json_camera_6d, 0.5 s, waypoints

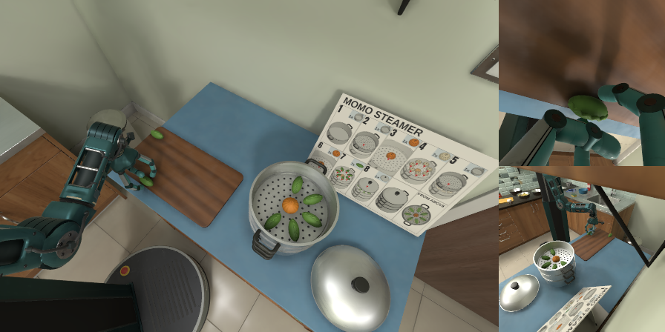R -370 44 789, 24 60 76, 82 30 -49, 45, tips 0 30 107, 27 16 152, -27 15 152. Base. Camera 739, 1 -49 -87
{"arm": {"position": [-0.370, 0.044, 0.789], "rotation": [0.522, -0.740, 0.425, 0.819, 0.296, -0.492], "gripper": 0.045, "thumb": [0.000, 0.030, 0.107], "index": [0.027, 0.016, 0.152], "middle": [-0.027, 0.015, 0.152]}, "base": [0.000, 0.000, 0.000]}

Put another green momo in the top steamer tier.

{"arm": {"position": [-0.370, 0.044, 0.789], "rotation": [0.522, -0.740, 0.424, 0.819, 0.297, -0.491], "gripper": 0.032, "thumb": [0.000, 0.030, 0.106], "index": [0.019, 0.011, 0.153], "middle": [-0.019, 0.010, 0.152]}, "base": [0.000, 0.000, 0.001]}
